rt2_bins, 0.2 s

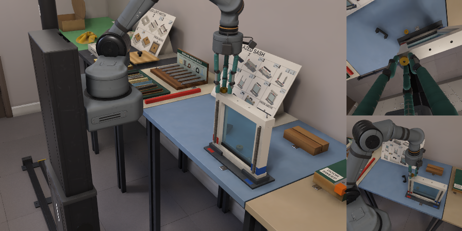R 463 -84 259, 0 0 -100, 36 -93 0, 34. Base. Camera -296 -1056 769, 44 77 -45, 87 -49 1

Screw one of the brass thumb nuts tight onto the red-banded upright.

0 128 128 128 128 128 205 188 128 128 128
